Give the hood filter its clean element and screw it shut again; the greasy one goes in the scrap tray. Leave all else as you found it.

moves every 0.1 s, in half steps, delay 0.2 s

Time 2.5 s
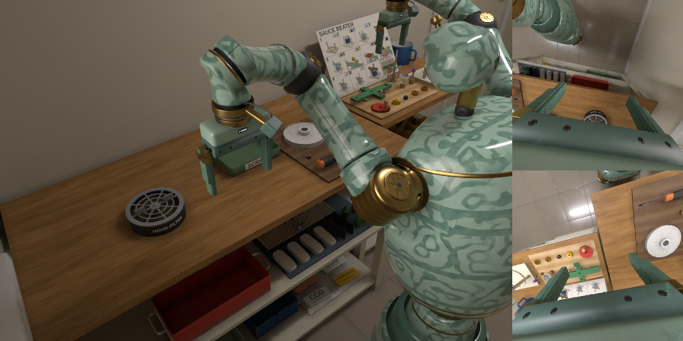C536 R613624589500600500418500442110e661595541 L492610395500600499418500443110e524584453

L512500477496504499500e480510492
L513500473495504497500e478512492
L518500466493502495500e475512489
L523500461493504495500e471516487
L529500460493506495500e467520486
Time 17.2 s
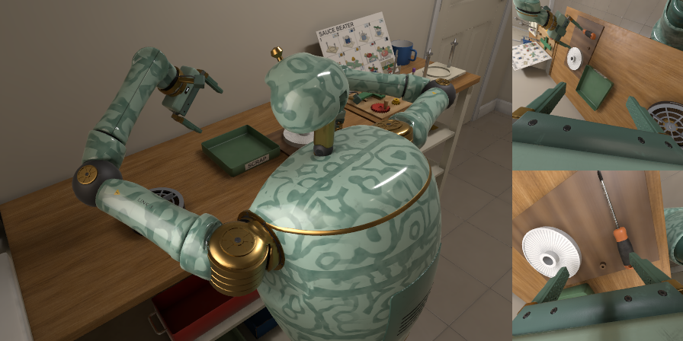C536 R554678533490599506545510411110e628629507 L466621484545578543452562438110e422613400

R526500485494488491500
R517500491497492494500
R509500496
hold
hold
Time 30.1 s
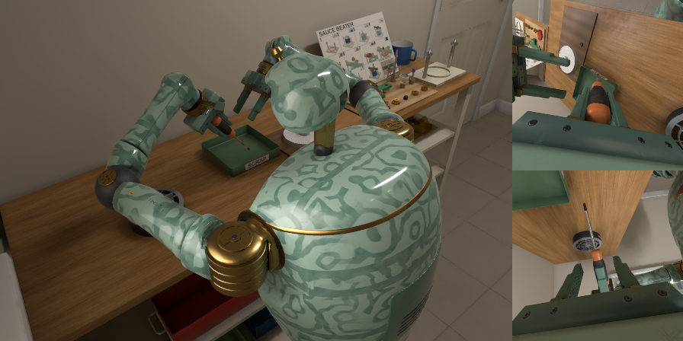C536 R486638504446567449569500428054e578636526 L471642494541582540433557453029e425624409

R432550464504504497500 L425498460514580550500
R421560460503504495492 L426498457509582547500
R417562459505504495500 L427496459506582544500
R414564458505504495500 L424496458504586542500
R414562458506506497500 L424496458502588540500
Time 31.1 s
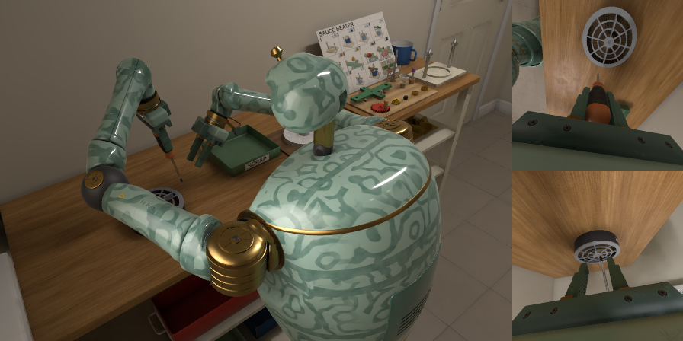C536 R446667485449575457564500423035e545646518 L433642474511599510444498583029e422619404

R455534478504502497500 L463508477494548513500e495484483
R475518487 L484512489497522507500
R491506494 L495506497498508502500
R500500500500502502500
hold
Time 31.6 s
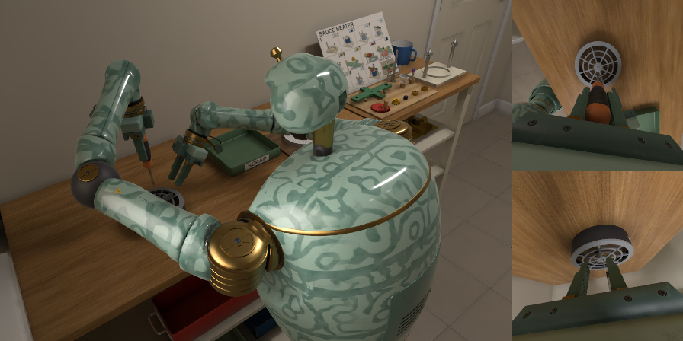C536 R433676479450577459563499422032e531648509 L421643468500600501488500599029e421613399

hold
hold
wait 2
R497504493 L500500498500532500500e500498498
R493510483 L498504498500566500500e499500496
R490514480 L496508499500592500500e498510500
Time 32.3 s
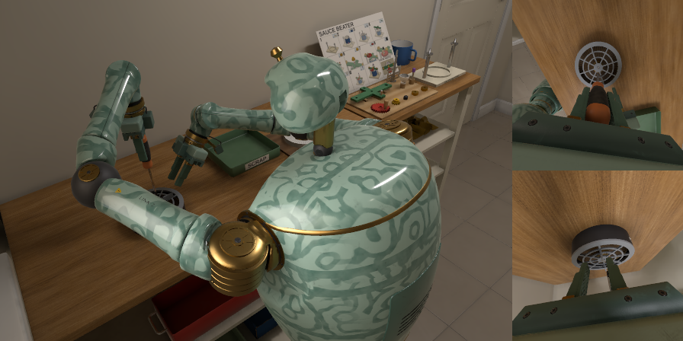C536 R433677479449576460562500422032e531649508 L421644468500600500498500600029e421613399

R490514482 L498510498502604500500e496510501
R493514485 L498510498502612500500e497508494
R494510489 L495508497502612502500e496510501
R494510491502500500500 L497508496500612502500e498510500
R493512493 L496510499500612502500e498510500
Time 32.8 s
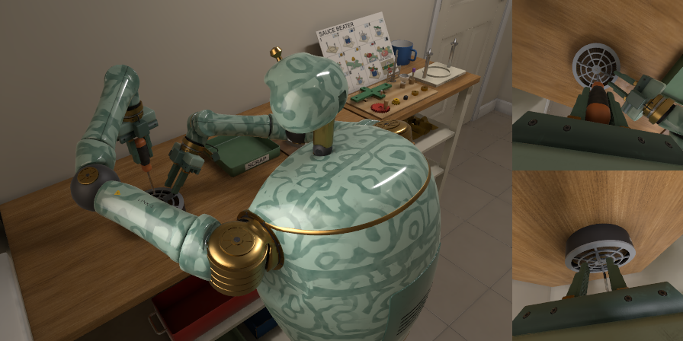C536 R430680475450576460562500422032e529651506 L420646467501600500574499567029e421615399

R493508493 L496508501502612500500e498510500
R494512491 L498510498500608500500e498512500
R495510493 L496506499500586500500e499514504
R495508495 L498502498500562500500
L500502498500532500500
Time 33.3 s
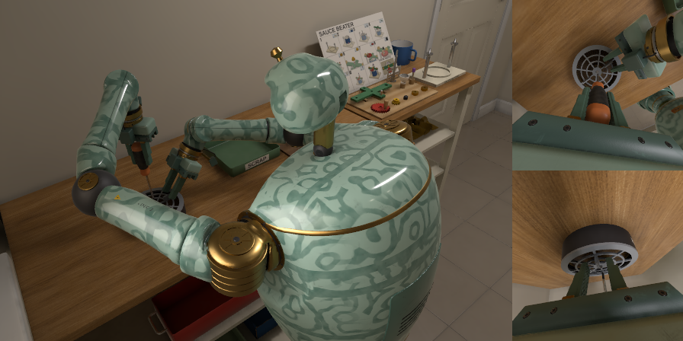C536 R428684473450577460562500422032e527652504 L418649467500600500596500472029e420618399

R500500498
L502498500500502500500
hold
hold
R502498500500500500468
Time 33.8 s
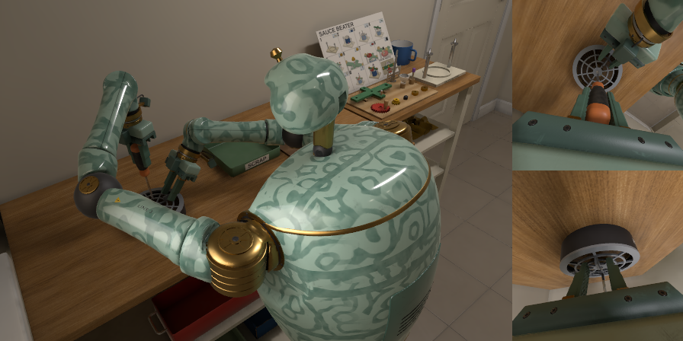C536 R427685472450577460562500422032e526653503 L418650467500600500588499452029e420621400

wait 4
R502500500
R502502500
hold
hold
L500504500
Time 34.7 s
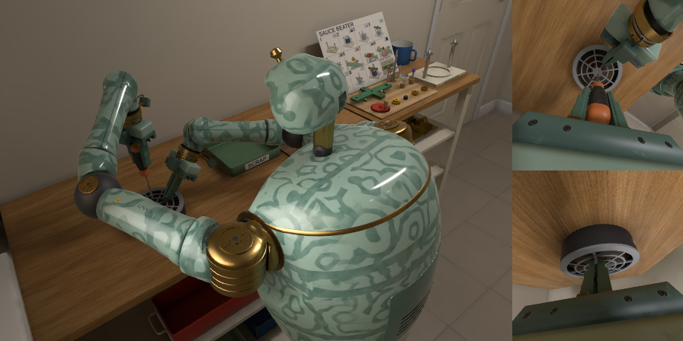C536 R427685472450577460562500422003e526653504 L418650467500600500588499452029e420621400

L500510502
L500514502
L502516500500492500500
L502508500500452500500
L502504498500410500500
L502504498498390500500
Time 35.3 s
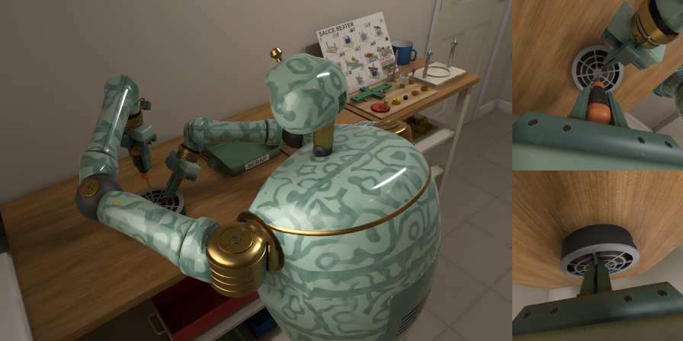C536 R427685472450577460562500422003e526653504 L418652468500600500589500455029e420623400

L502504500498384498500
L500504500498384498500
L502506498500386498500
L502504498500384498500
L502502498500384498500
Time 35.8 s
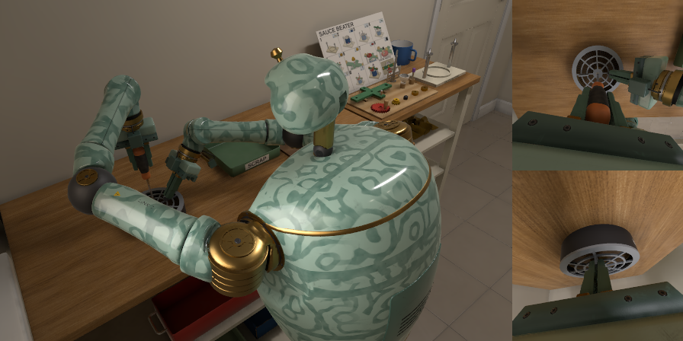C536 R427685472450577460562500422003e526653504 L418652467500600500588500547029e420614397

L502504500498384498500
L502504500498384498500
L502504500498388498500
L502504500500386498500e512466498
L502504500500386498500
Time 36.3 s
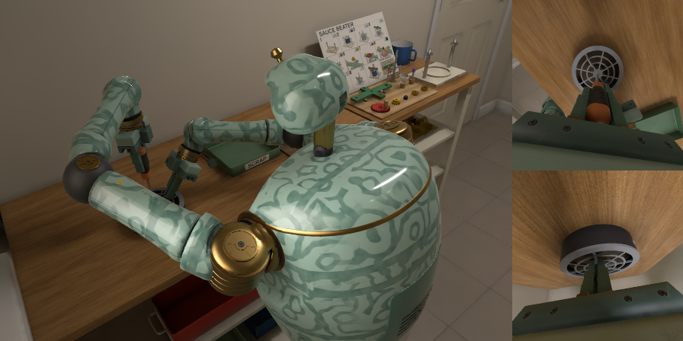C536 R428685472450577460562500422003e526653504 L418653467500600500488500599029e422604395

L502504500500386498500
L502504500498384498500
L502504500498384498500e510482500
L502504500498386500500e504494501
L502504500498384500500e500502500
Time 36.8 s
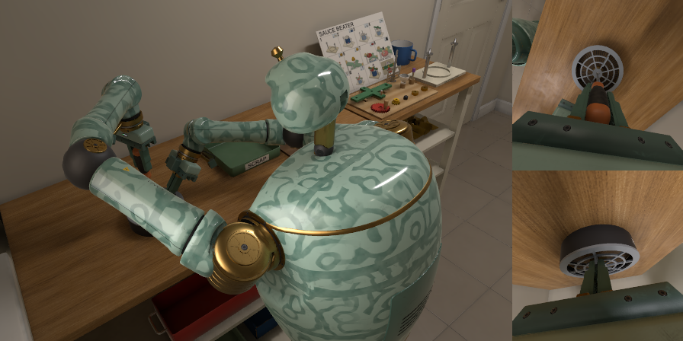C536 R428685472450577460562500422003e527652503 L418652467500600500407500537029e426596395

L502504500498384498500e498506498
L500504500500388498500e498504498
L500504500500386498500e500500498
L502504500498386498500e500502500
L502504500498386498500e501500506
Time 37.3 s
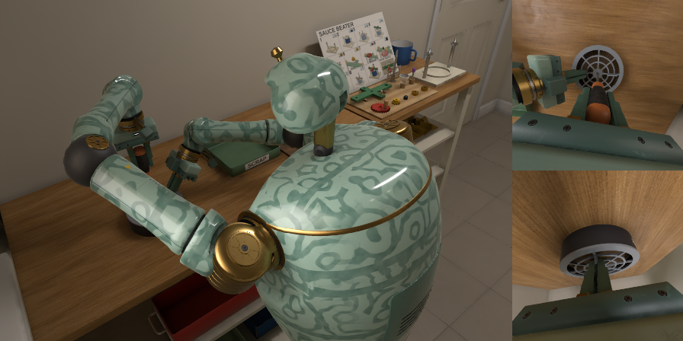C536 R428685472450577460562500422003e527653503 L418652467500600501417500444029e426596395

L500504500498394498500e500502502
L500504498498434498500
L502504498498476500500
hold
hold
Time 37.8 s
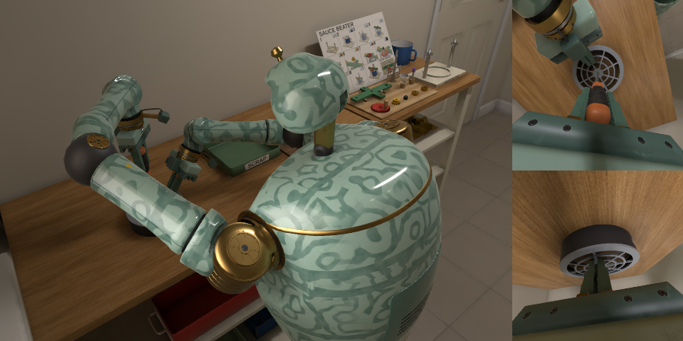C536 R428685472450577460562500422003e527652503 L418652467500600501496501400029e426596395

L500494500
L500486500498510498500
L502486500500550500500
L502492500502594500500
L500498500500616500500
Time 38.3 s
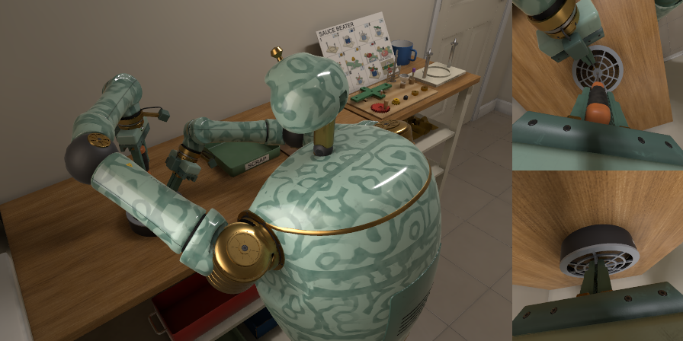C536 R428685472450577460562500422003e527652503 L418651467500600500490500400029e426596395

L500498500500618502500
L500498500502616502500
L500498498500618500500
L500500498500618500500
L502500500500618500500
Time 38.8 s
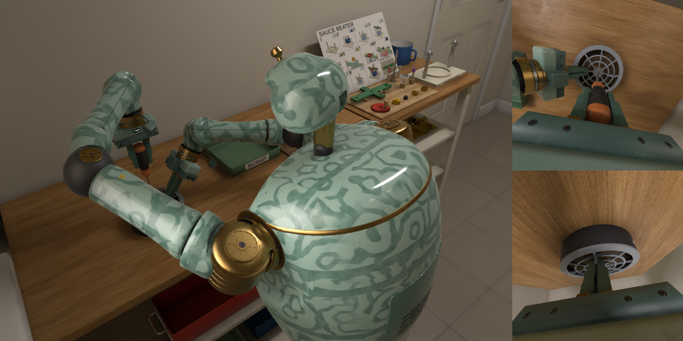C536 R428685472450577460562500422003e527652503 L418650467500600500408500461029e422606396

L500500500500616502500
L500498500502616502500
L500498500502618500500
L500500498500618500500
L502500500500616502500
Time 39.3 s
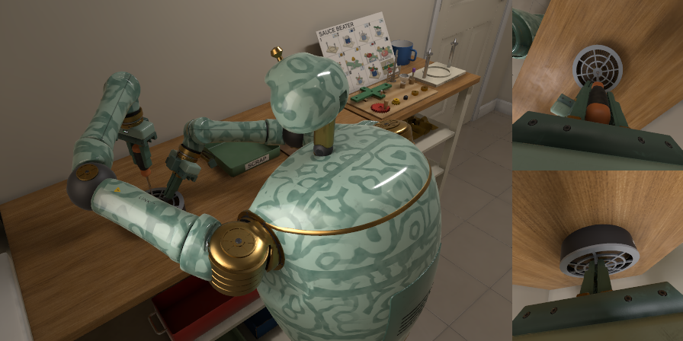C536 R428685472450577460562500422003e527652503 L418650467500600501425500566029e420615398

L502498500500618502500e501518504
L500498500500618502500e500504502
L500500500500620500500e500502502
L500500500500618500500e500500500
L502498500502618500500e500500498
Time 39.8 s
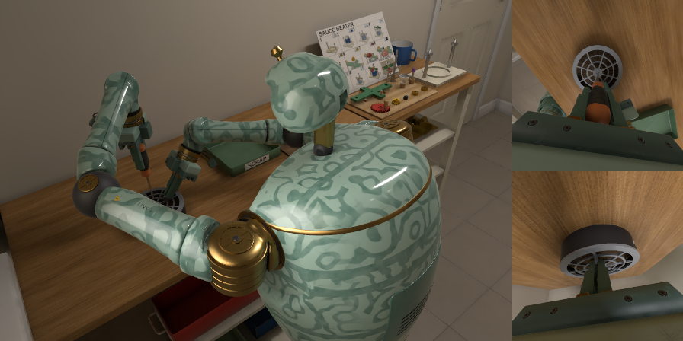C536 R428685472450577460562500422003e527652503 L418650467500600500515500599029e420619399

L502498500502620500500e500500498
L500500500500618502500e500498500
L500498500500618502500e500500500
L502498500502610500500e500506500
L502498500502570500500
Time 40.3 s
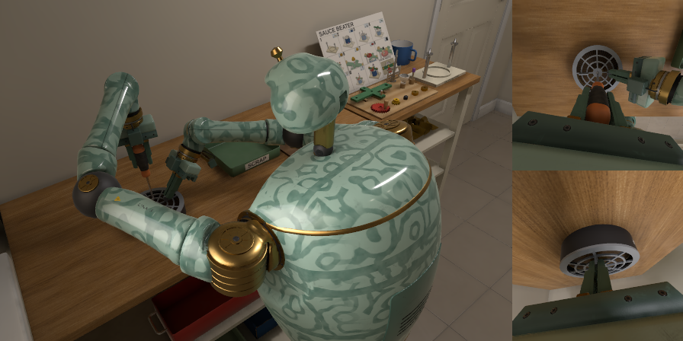C536 R428685472450577460562500422003e527653503 L418651468500600500596500530029e420619399

L500498500500526500500
hold
hold
hold
hold
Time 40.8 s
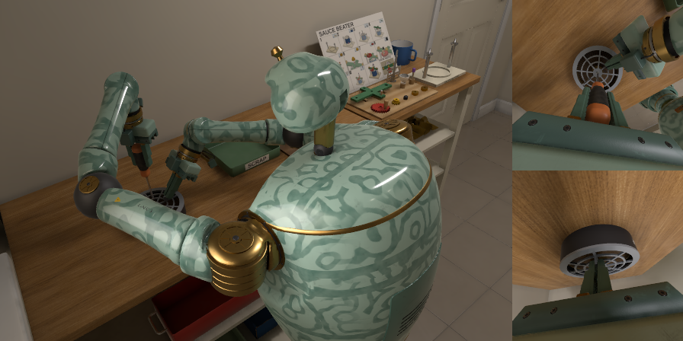C536 R428685472450577460562500422003e527652503 L418650468500600500597500477029e420620399

hold
L502500498
L500502498
L500510498
L500514500500492500500
L502510500500452500500
L502504500498406500500
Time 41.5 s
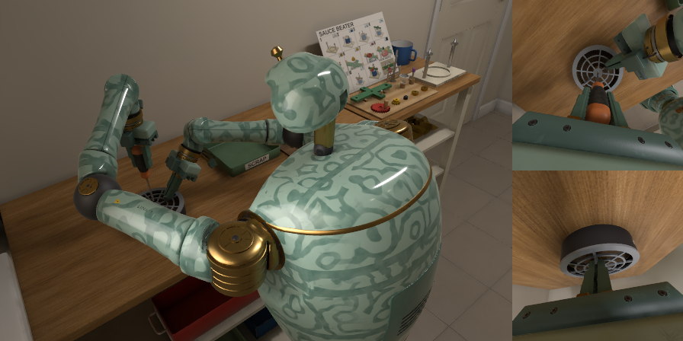C536 R428685472450577460562500422003e527652503 L418652467500600500597500478029e420621399

L502502500498386498500
L500502500500380498500
L502502500500382498500
L502502500500382498500
L502502500500382498500
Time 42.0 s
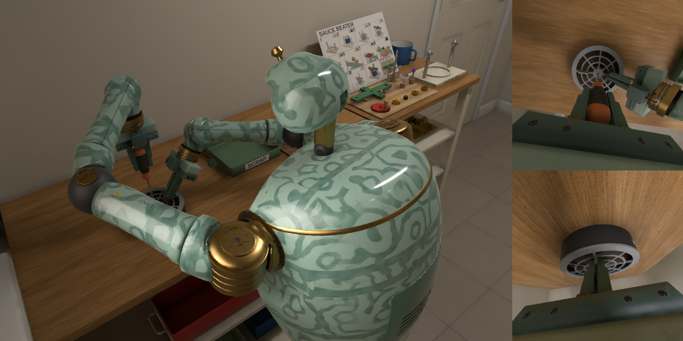C536 R428685472450577460562500422003e527652503 L418652467500600500577500564029e420615397

L502502500500382498500
L502502500500382498500
L502502502500382498500
L502502502500382498500
L502504502500382498500e516462499
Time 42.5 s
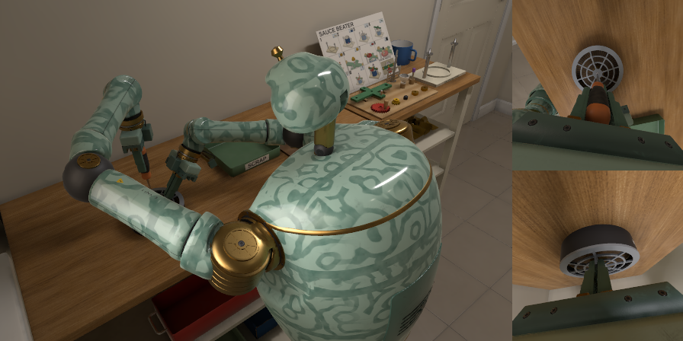C536 R428685472450577460562500422003e527652503 L418652467499600500466500594029e422604395

L502504502500380498500
L502504500500382498500e513474502
L502504500500382498500e504490501
L502504500500382498500e498502502
L502504502498384498500e500504500
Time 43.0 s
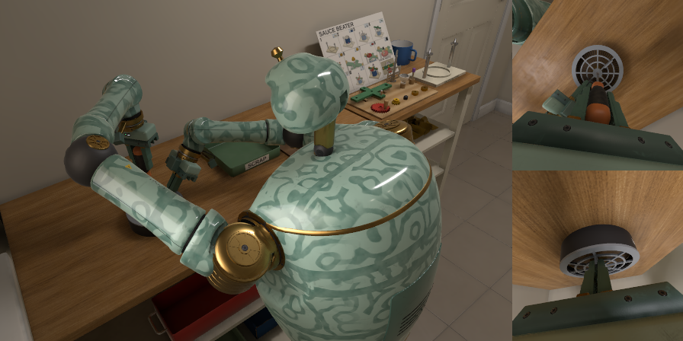C536 R428685472450577460562500422003e527653503 L418652467500600500402500521029e426597395

L502504502498382498500e502500502
L502504500500382498500e500498502
L502502500500382498500e497504496
L502502500500382498500e496506501
L502502500498388498500e499504504
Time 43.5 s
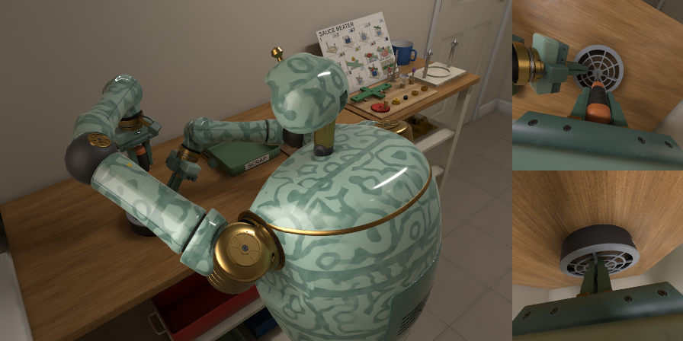C536 R428685472450577460562500422003e527653503 L418652467500600500438500422029e426596395

L502504500500430500500
L502504500500478500500
hold
hold
L502494500
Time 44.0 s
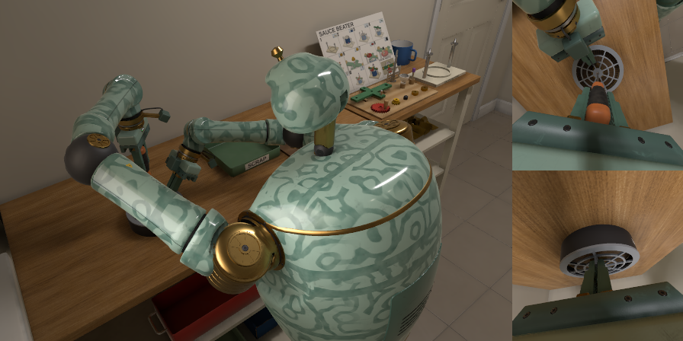C536 R428685472450577460562500422003e527652503 L418652467500600500498500400029e426596395

L500484500500510498500
L500484500500550500500
L502494500500594500500
L502498500500616500500
L500498498500620500500
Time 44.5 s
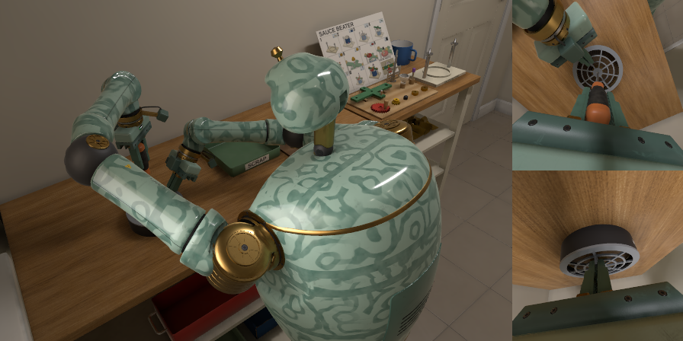C536 R428685472450577460562500422003e527652503 L418650467500600500473500404029e426596395

L500498498502618500500
L500500500502618500500
L500500500500616502500
L500498500500616502500
L500498500502618500500
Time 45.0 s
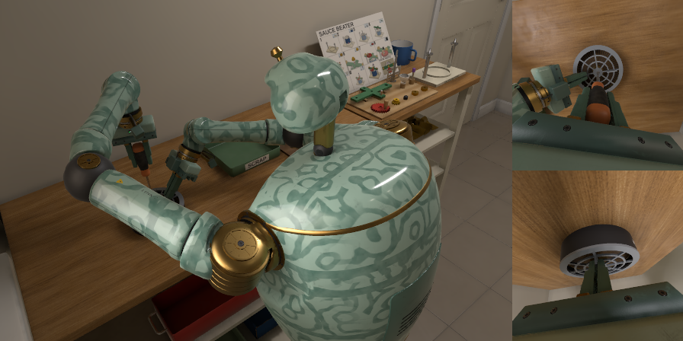C536 R428685472450577460562500422003e527652503 L418650467500600500401500483029e422606396

L500500500500620500500
L500500498500618502500
L502498500502618502500
L500498500502618500500
L500500500500618500500e501516504
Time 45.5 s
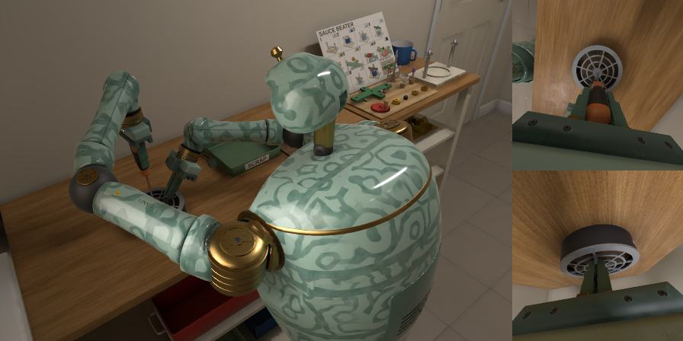C536 R428685472450577460562500422003e527652503 L418650467500600500451500587029e420617398

L502500500500618502500e500504502
L502498500500620502500e500500502
L500500500500618500500e500498502
L500498500502618500500e500498498
L500498498502618500500e499500496
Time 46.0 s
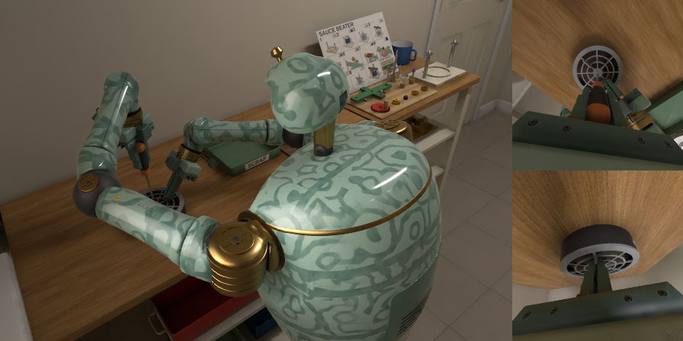C536 R428685472450577460562500422003e527653503 L418650467500600500556500583029e420619399

L502498498502618502500e498502502
L500500500500618502500e500500500
L500500500500610500500
L502508500500568500500
L502516500500516500500
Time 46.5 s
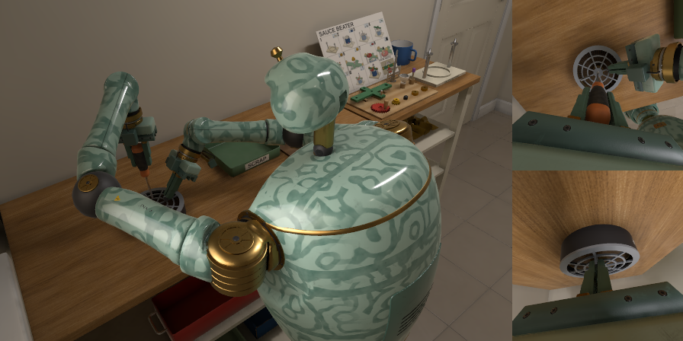C536 R428685472450577460562500422003e527652503 L418650467500600500599500488029e420620399

L500510500500454500500
L500504498500406500500
L500500498500384500500
L502500500498380500500
L500500500498384498500
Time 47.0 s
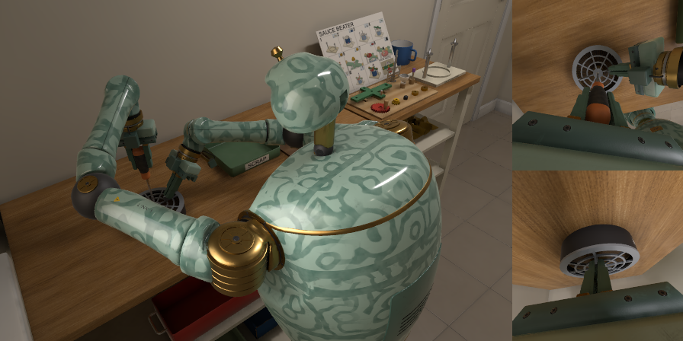C536 R428685472450577460562500422003e527652503 L418652467500600500594500535029e420618398

L500500500500384498500
L502500500500382500500
L502502500500380500500
L502502500500384498500
L502502500500384498500
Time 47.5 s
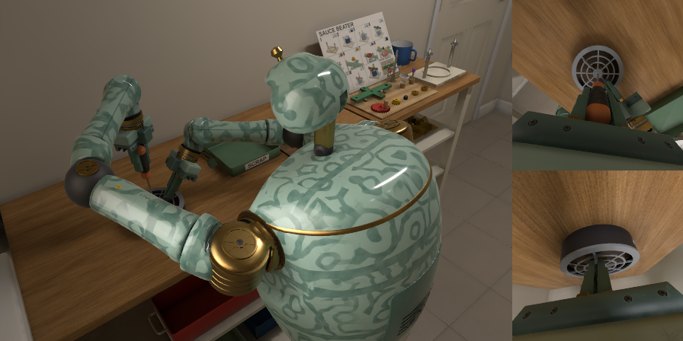C536 R428685472450577460562500422003e527652503 L418652467500600500520500598029e421610396

L502502502498384498500
L502502502498382498500
L502502502500382498500
L502502500500382500500
L502502500500380500500
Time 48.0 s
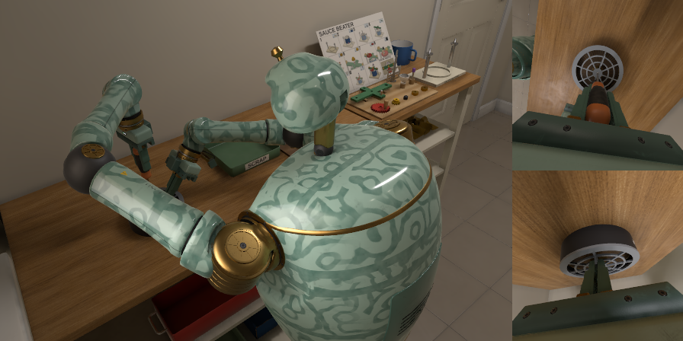C536 R428685472450577460562500422003e527652503 L418652467500600500421500562029e424601395

L500502500500382498500e506488501
L500502502500382498500e498504502
L500502502498382500500e498506502
L502502500500382500500e498502500
L500502500500384500500e500500498
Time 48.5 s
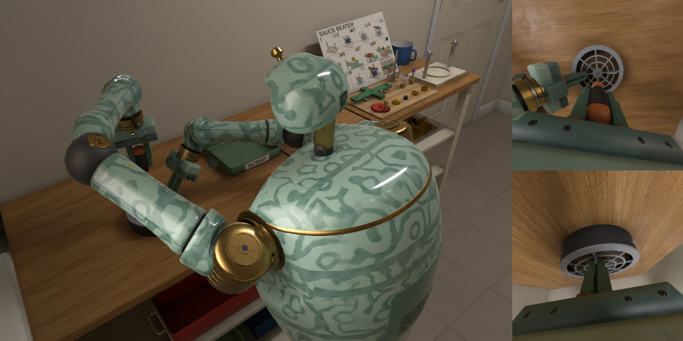C536 R428685472450577460562500422003e527652503 L418652467500600500416500446029e426596396

L500502500500384498500e500500500
L500502500498390500500e498506498
L502502500500432500500
L500502500500476500500
hold
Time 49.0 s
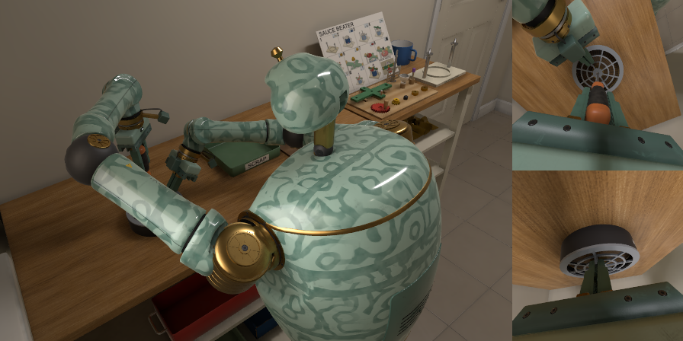C536 R428685472450577460562500422003e527653503 L418652467500600500494500400029e426596395

hold
L502492500
L500484500500510500500
L500484500500550500500
L502494500500594500500
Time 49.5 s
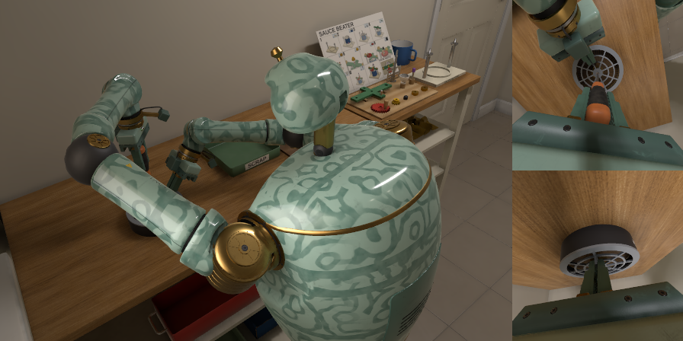C536 R428685472450577460562500422003e527653503 L418651468500600500497500400029e426596395

L500500498500616500500
L500500498502618500500
L500498500502618500500
L500498500500620502500
L500498500500618502500
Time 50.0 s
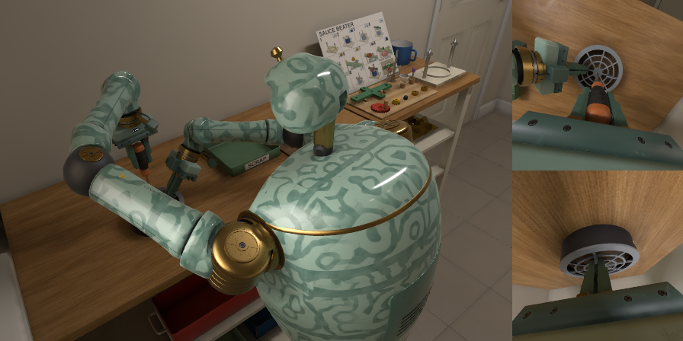C536 R428685472450577460562500422003e527653503 L418650467501600500413501451029e422605396

L502500500500618500500
L500500498500618500500
L500498498502618502500
L500498500502616502500
L502500500500618500500
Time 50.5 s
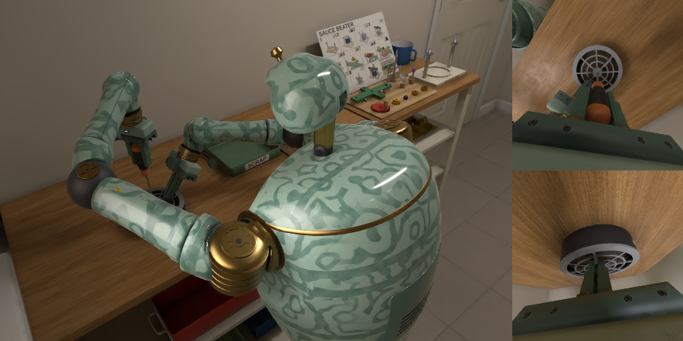C536 R428685472450577460562500422003e527652503 L418650467500600500412500547029e421612397

L502500500500620500500
L500500500500620502500e500514502
L500498500500618502500e500500502
L502498500500616500500e500498502
L502500500500618500500e500500498
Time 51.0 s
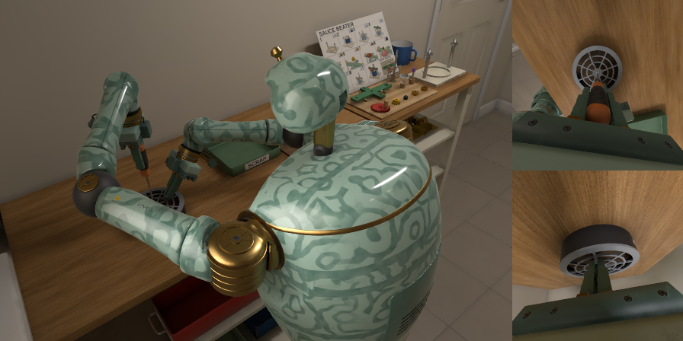C536 R428685472450577460562500422003e527652503 L418650467500600500516500599029e420619399

L500498500502618500500e500500498
L500498498502618500500e499500496
L500500498500616500500e500500498
L500498500500618502500e500502500
L500500500502612500500
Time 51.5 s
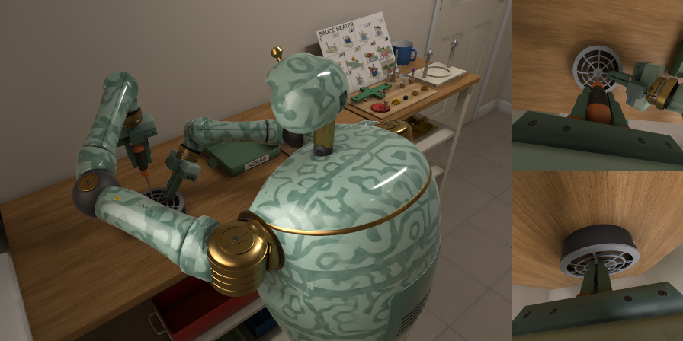C536 R428685472450577460562500422003e527652503 L418650467500600500595500530029e420619399

L502508500500568500500
L502516500500514500500
L500512500500454500500
L500502498500406500500
L500500498498386500500
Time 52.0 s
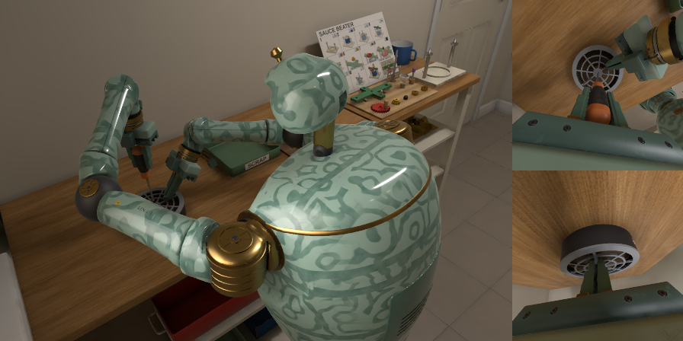C536 R428685472450577460562500422003e527653504 L418652467500600500599500484029e420623400

L502500500498382500500
L500500500498380500500
L500500500500382500500
L502500500500380500500
L502500500500380500500
